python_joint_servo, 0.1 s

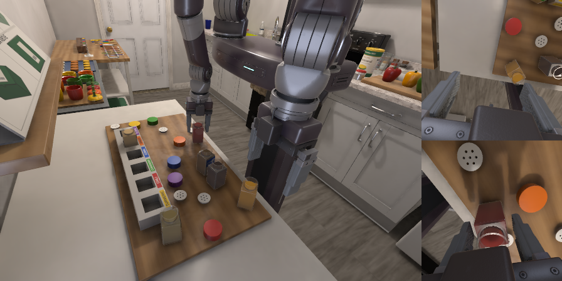R joints -31 37 61 104 0 -23 -40, 214 -98 71, 1 0 -100, 94 -33 1, 60. L joints 34 15 33 125 -1 6 -33, 266 330 234, 0 0 -100, 0 -100 0, 94. Torso joints 867. Base. Camera 525 525 495, -43 -71 -57, -88 47 7
right.servo_j([-0.534, 0.653, 1.070, 1.813, 0.004, -0.401, -0.700])
right.gripper.move(0.060)
left.servo_j([0.596, 0.265, 0.578, 2.184, -0.025, 0.113, -0.574])
left.gripper.move(0.094)
torso.move(0.867)
base.move(0.000, 0.000, 0.000)

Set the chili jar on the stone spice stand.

right.servo_j([-0.533, 0.651, 1.069, 1.814, 0.005, -0.398, -0.702])
right.gripper.move(0.037)
